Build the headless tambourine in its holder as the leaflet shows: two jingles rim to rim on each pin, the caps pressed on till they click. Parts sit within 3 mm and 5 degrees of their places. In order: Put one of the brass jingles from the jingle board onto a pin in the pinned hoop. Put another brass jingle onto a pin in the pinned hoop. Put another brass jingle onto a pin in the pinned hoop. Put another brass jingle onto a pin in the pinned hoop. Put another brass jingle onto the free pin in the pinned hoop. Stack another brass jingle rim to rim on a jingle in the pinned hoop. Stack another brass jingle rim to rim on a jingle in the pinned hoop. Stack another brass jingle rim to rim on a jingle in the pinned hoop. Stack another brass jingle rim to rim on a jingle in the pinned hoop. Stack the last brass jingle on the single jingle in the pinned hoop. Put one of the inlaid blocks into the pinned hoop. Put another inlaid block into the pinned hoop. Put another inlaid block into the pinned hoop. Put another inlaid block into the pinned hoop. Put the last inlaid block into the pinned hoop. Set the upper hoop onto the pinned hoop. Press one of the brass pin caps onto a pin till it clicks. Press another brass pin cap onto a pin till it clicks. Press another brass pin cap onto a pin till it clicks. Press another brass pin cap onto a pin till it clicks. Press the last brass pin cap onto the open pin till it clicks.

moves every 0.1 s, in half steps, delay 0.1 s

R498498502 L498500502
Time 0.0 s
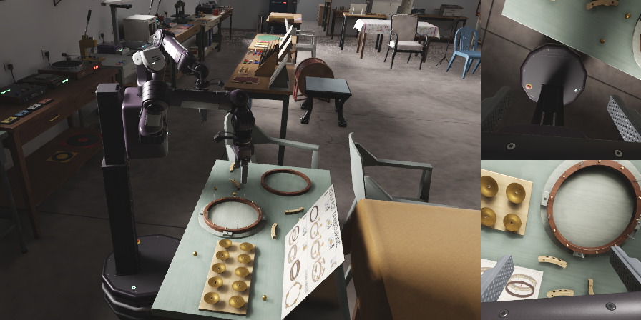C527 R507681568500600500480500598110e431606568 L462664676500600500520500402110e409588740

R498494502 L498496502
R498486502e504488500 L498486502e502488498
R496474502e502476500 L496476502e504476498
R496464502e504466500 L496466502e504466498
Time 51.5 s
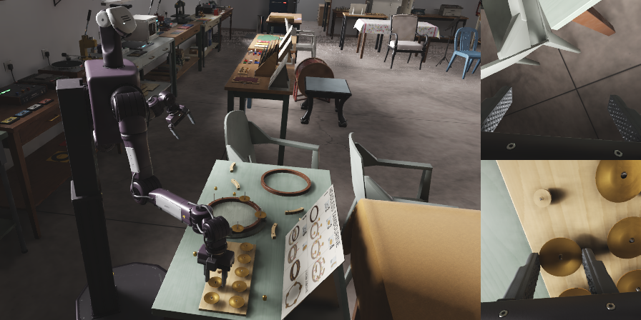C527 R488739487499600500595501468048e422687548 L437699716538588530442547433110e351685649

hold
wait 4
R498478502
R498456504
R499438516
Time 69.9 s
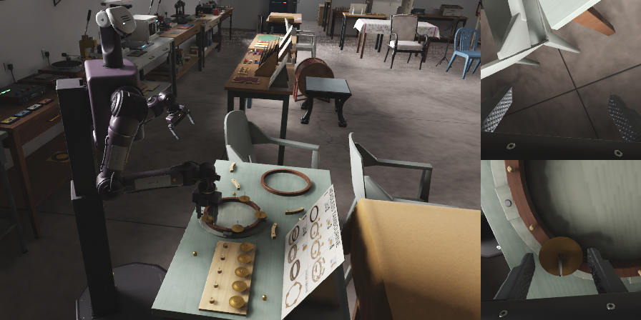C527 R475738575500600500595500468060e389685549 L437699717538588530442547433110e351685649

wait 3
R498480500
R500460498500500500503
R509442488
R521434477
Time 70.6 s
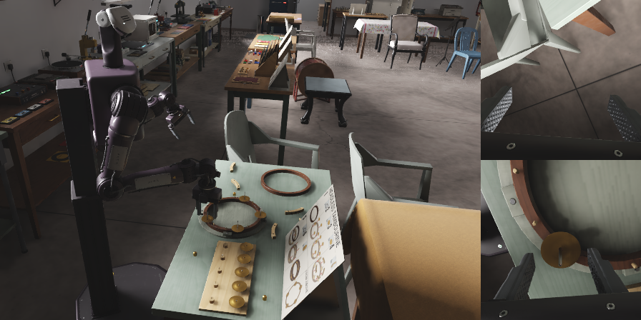C527 R475732575500600500595500468060e389685548 L437699717538588530442547433110e351685649

R540444462
R555462447e547514526
R563480435
R566492431
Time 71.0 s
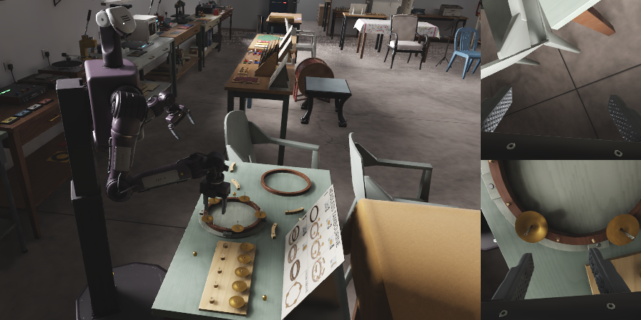C527 R485722565500600500595500469063e397687551 L437699717538588529442547433110e351685649

R568498431
R568500431
R566502431
R566506433
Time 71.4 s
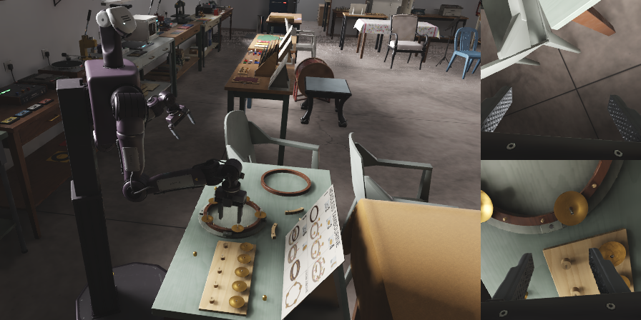C527 R500722550499600500595501468063e411689554 L437699717538588530442547433110e351685649

R561514437
R553522445
R536526464
R517526481
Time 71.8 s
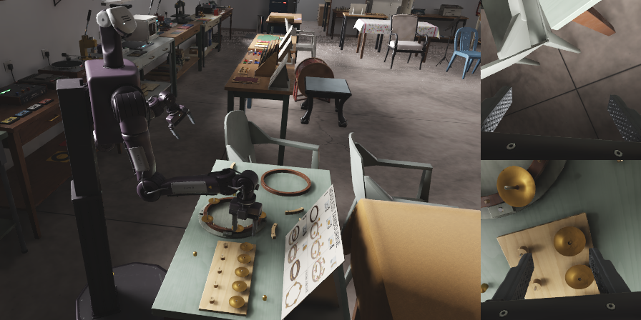C527 R513726536499600500595501468063e425687553 L437699717538588530442547433110e350685648

R504516492
hold
hold
hold
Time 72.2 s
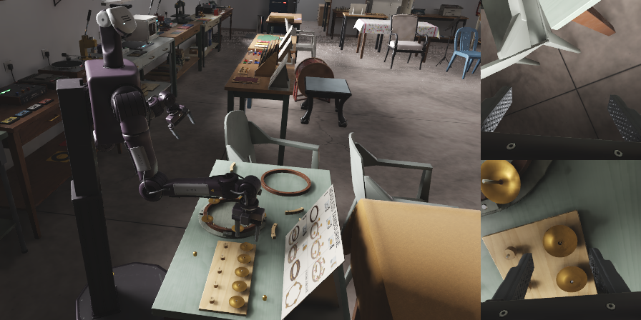C527 R515729535500600500595500469063e427687553 L437699717538588530442547433110e350685648

R498498502
hold
hold
R496498504
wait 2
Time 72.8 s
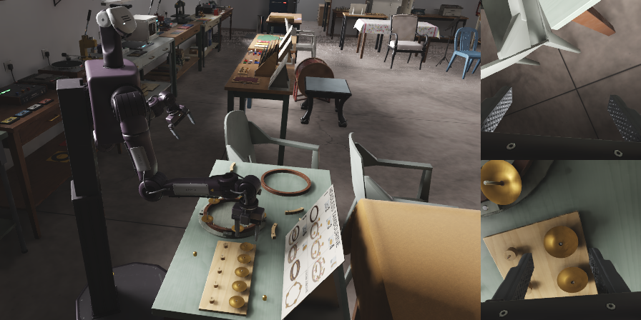C527 R514729535500600500595500468063e427687553 L437699717538588530442547433110e350685648

hold
R500510500
R500524500
R498534500
R498538500
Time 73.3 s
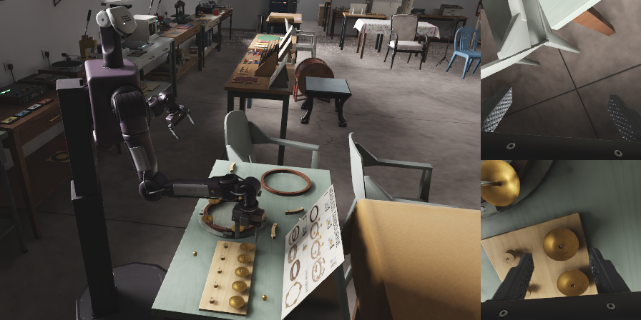C527 R515732535500600500595500469063e427687553 L437699717538588530442547433110e350685648

R498534500
R498524500
R498512500
hold
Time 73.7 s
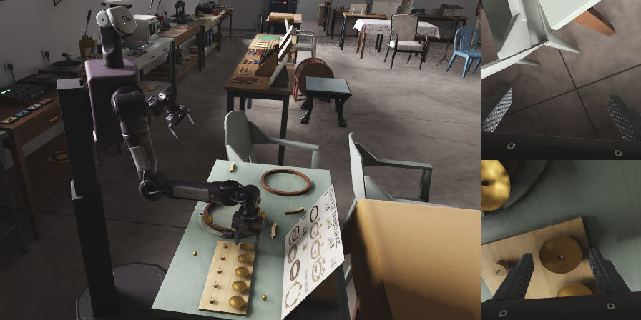C527 R515739535500600500595500468063e427687554 L437699717538588530442547433110e350685648

R498498502
R498498502500500498460
R498498500500500500460
R498498500500500500460
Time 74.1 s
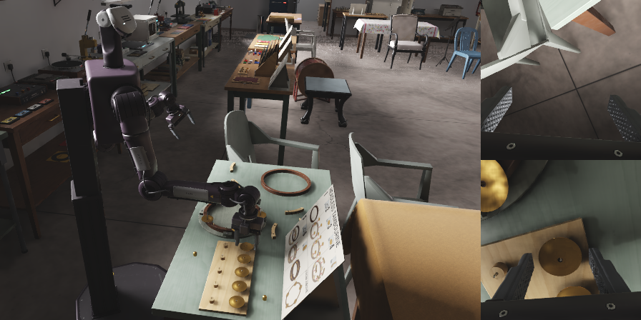C527 R515740535500600500595500468063e426687555 L437699717538588530442547433110e350685648

R498498502500500500460
R496500500500500500490
R498498500500500500490
R498498500500500500490
hold
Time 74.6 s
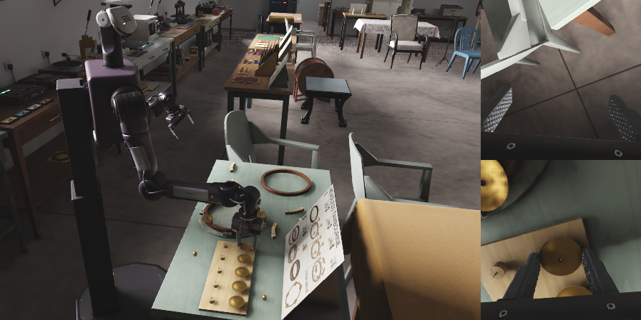C527 R515740535500600500595500468048e427687555 L437699717538588530442547433110e350685648

hold
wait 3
R498478502
R498456504
R497436514
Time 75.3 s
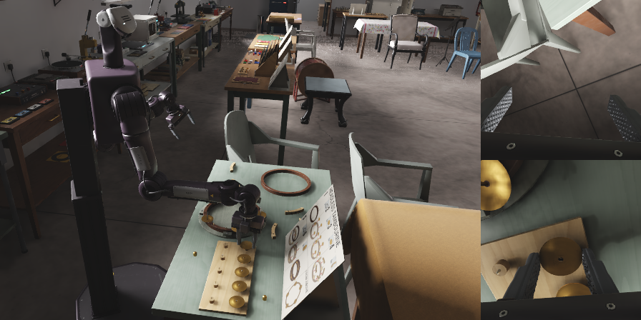C527 R515737535500600500595500468048e426687554 L437699717538588530442547433110e350685648

R496426530
R497436558
R494456582
R493476596
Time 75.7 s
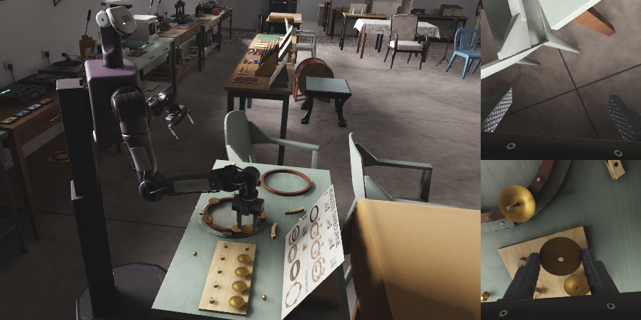C527 R514723545500600500595500468048e427687553 L437699716538588530442547433110e350685649

R495490602e499500520
R494498606
R492498606
R493498604
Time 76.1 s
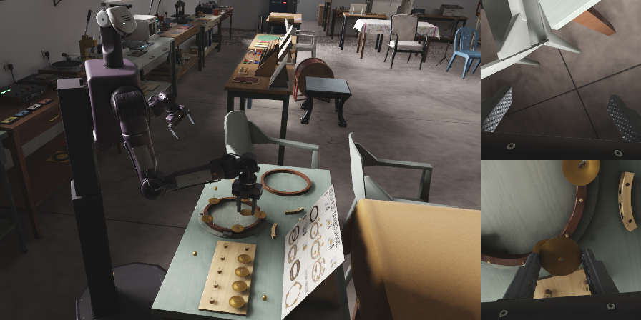C527 R514721568500600499595500468048e427687556 L437699717538588530442547433110e350685649

R493500604
R494500606
R494498606
R495498602
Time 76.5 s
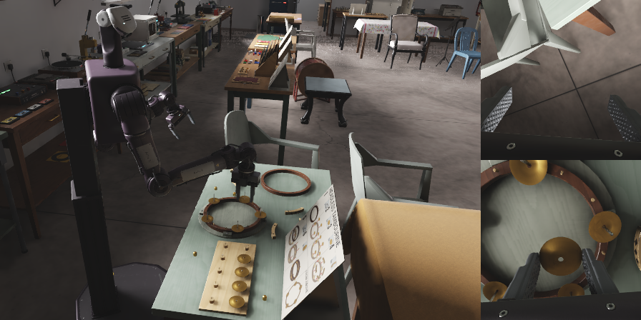C527 R513721591500600499595500468048e430686560 L437699717538588530442547433110e350685648

R493498594
R494498572
R496498546
R497500522
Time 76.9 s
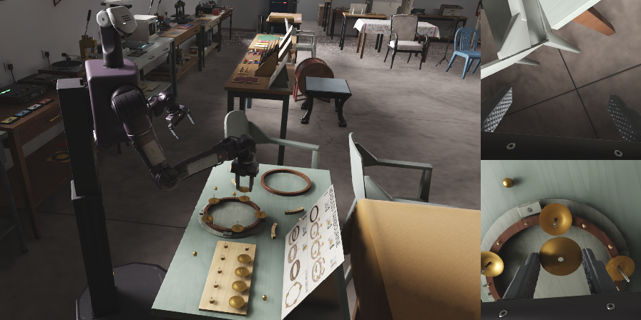C527 R512721610500600499595500468048e435684566 L437699717538588529442547433110e350685648

hold
hold
hold
hold
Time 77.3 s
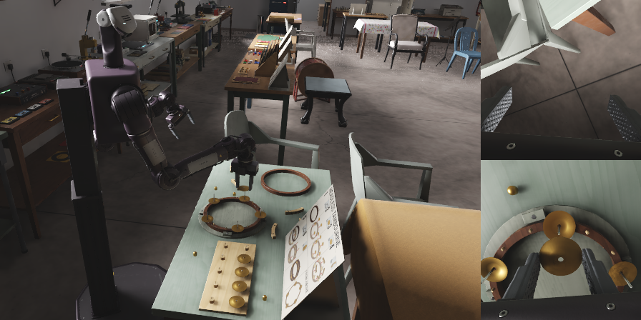C527 R512721612500600500595500468048e436684568 L437699717538588529442547433110e350685648

hold
hold
R500498496
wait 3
R499508512
R503520522
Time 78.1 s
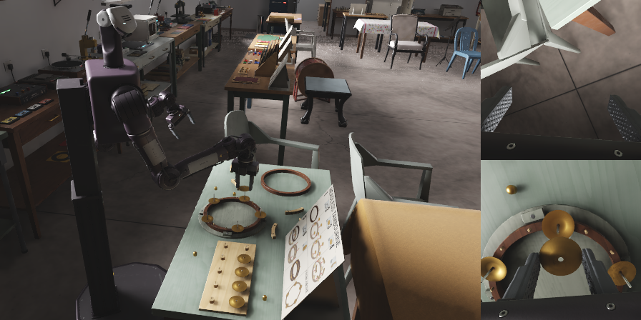C527 R512721611500600500595500468048e436684568 L437699717538588529442547433110e350685648

R505524522
R503524514
R500522506
R498520500
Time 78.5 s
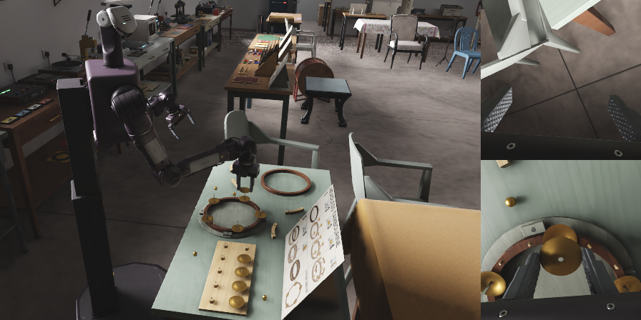C527 R513727616500600500595500468048e437683571 L437699717538588529442547433110e350685648

R498526498
R498532498
R498534498
R498530500500500498500
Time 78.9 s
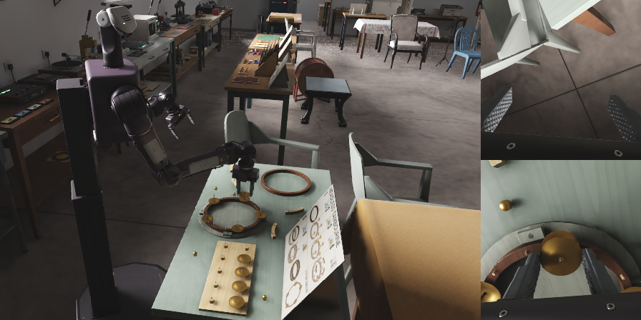C527 R513733616500600500595500468048e435683572 L437699717538588530442547433110e350685648

R498518500
hold
hold
hold
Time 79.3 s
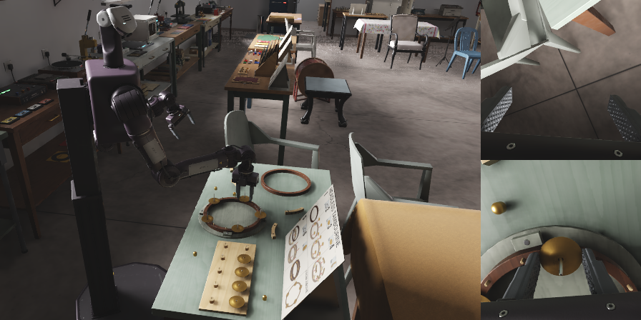C527 R513737616500600500595500468048e435683572 L437699717538588529442547433110e350685648

R498498498500500500512
hold
hold
hold
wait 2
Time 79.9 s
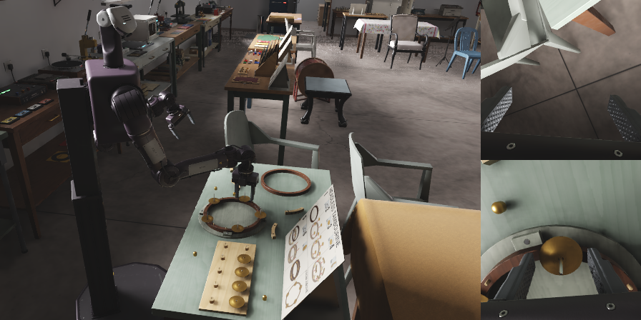C527 R513737616500600500595500468060e435683572 L437699717538588529442547433110e350685648

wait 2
R498480500500500500503
R498458496
R499440480
R498434458
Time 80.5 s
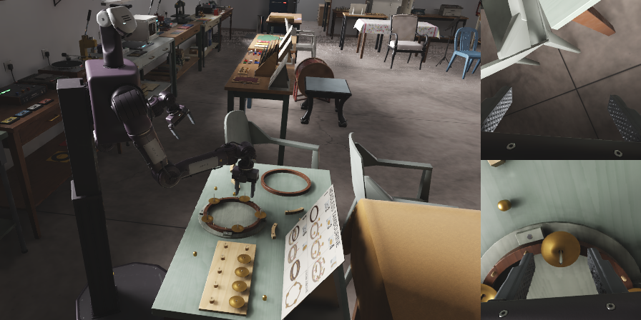C527 R513731615500600500595500469060e435683571 L437699717538588529442547433110e350685648

R500448432
R499468410
R497486400
R499494396e473510475
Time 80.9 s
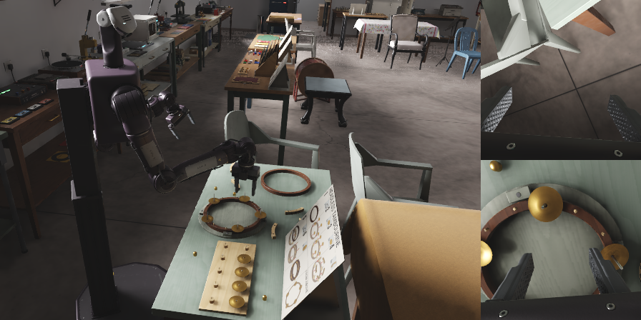C527 R513721599501600500595499468063e434685564 L437699717538588529442547433110e350685648

R500498394e475508479
R498500394
R498498394
R497498396
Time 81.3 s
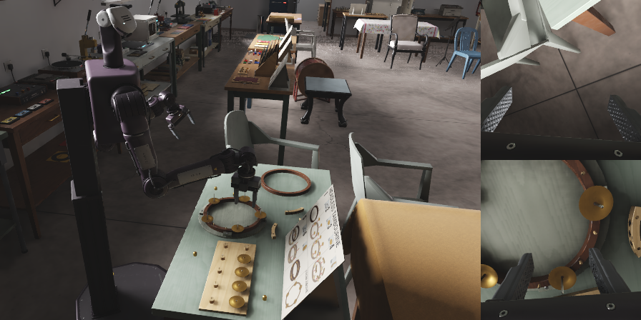C527 R513721575500600500595500468063e427687558 L437699717538588529442547433110e350685648

R499500396
R499500396
R497498396
R497500396
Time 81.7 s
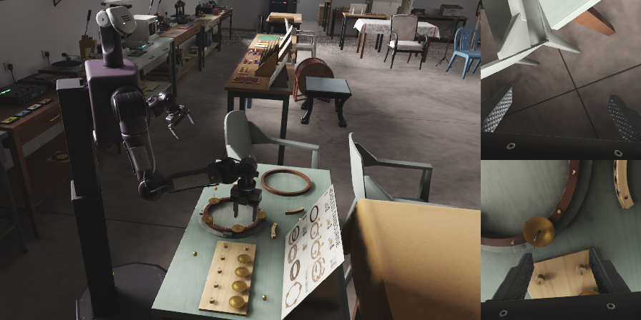C527 R513721552500600500595500469063e425687555 L437699717538588530442547433110e350685648

R499502398
R499506402
R499514406
R498522416
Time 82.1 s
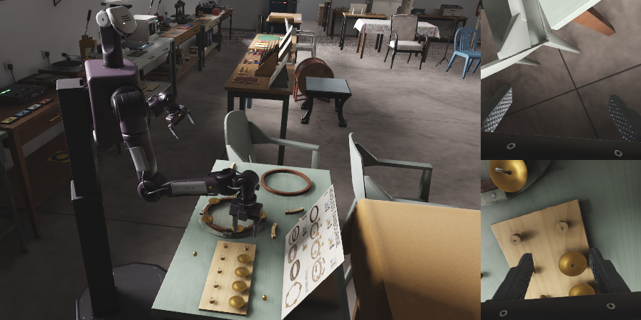C527 R513723529500600500595500469063e427687552 L437699717538588530442547433110e350685648

R497526442
R498526470
R499516490
hold
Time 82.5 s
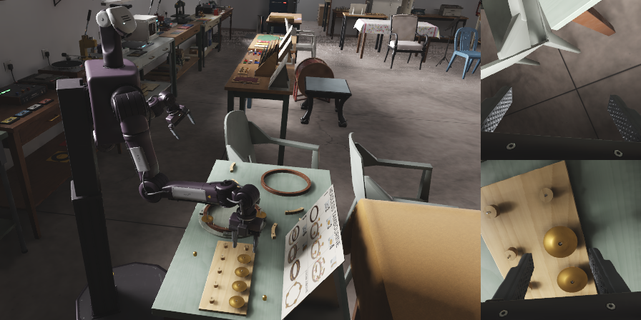C527 R513729518500600500595500468063e429686550 L437699716538588530442547433110e350685648

hold
R496498500
R496500500
R498512502
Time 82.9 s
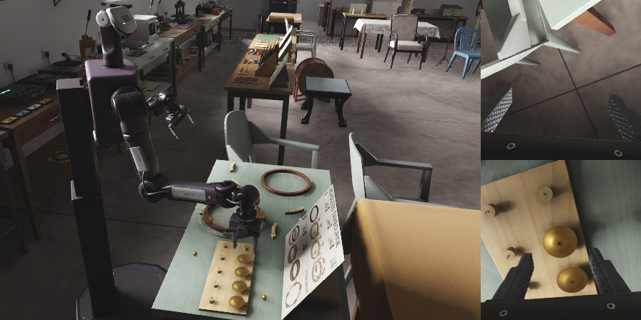C527 R512729518500600500595500468063e429686550 L437699717538588530442547433110e350685648

R498524502
R498534502
R498538500
R498532502
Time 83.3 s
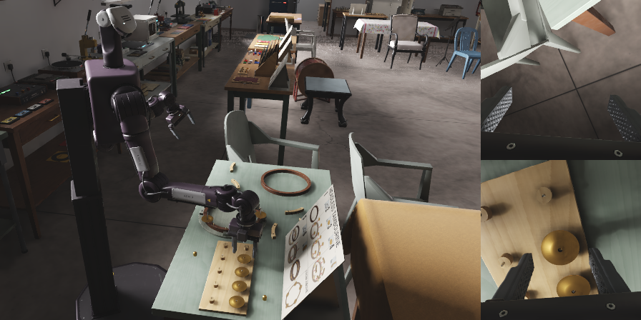C527 R512735518500600500595500468063e428686551 L437699716538588530442547433110e350685649

R498524502
R498512500
hold
hold
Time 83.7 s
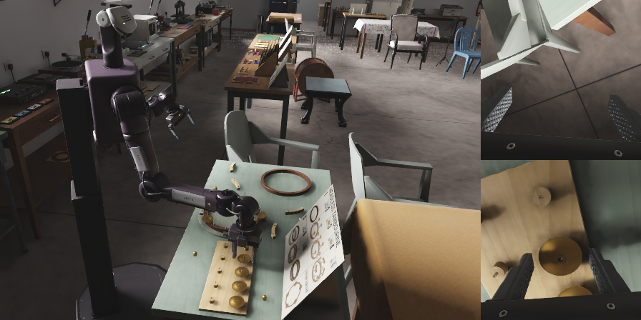C527 R512740518500600500595500468063e428686551 L437699716538588530442547433110e350685648

R498498502500500500460
R498498502500500500460
R498498500500500500460
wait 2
R498498502500500500460
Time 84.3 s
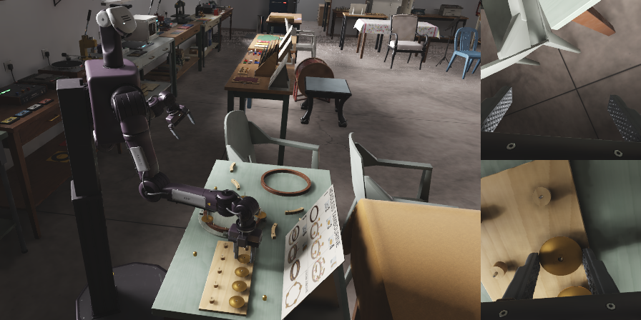C527 R512740518500600500595500468049e428686551 L437699716538588530442547433110e350685648

R498498502500500500490
R498496500500500500490
R498496500500500498490
hold
R498500502500500500500
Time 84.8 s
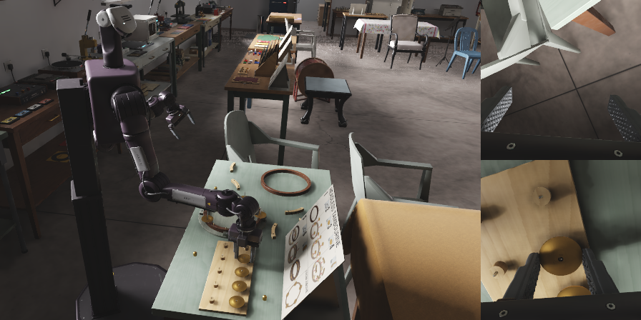C527 R513740518500600500595500468048e428686552 L437699716538588530442547433110e350685648

hold
hold
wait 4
R498496502
hold
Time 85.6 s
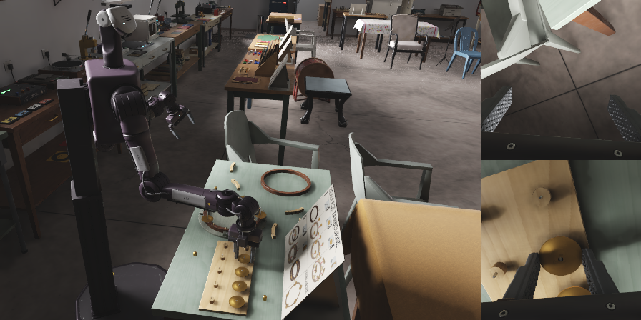C527 R513740518500600500595500468048e428686552 L437699716538588530442547433110e350685649

hold
hold
R496478502
R498456504
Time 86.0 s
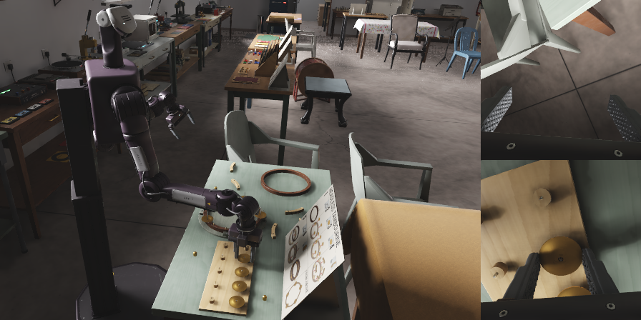C527 R512739519500600500595500468048e428686552 L437699716538588530442547433110e350685648

R501436514
R505426528
R511438555
R516458579
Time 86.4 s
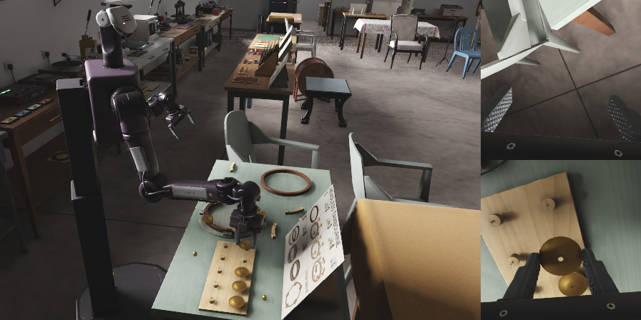C527 R514725523501600500595499468048e428686550 L437699716538588530442547433110e350685649

R519476595
R523488601
R523496601
R523500601
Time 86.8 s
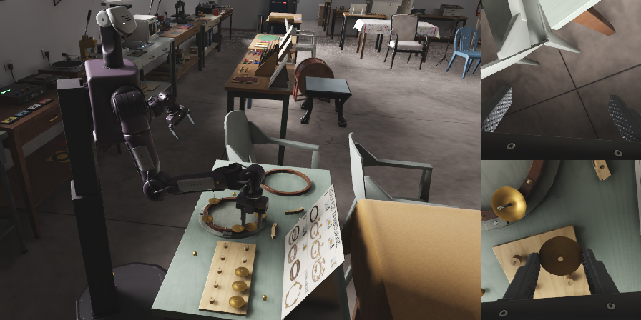C527 R519721544500600500595500468048e431685552 L437699717538588530442547433110e350685649

R523500603
R523498603
R521498599
R519498591
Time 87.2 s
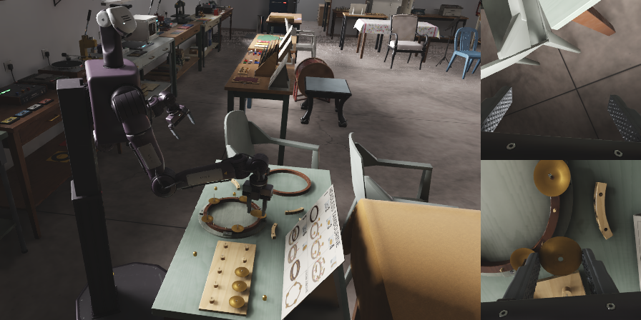C527 R525721567500600500595500468048e436684556 L437699717538588530442547433110e350685648

R516498571
R510498547
R503498522
hold
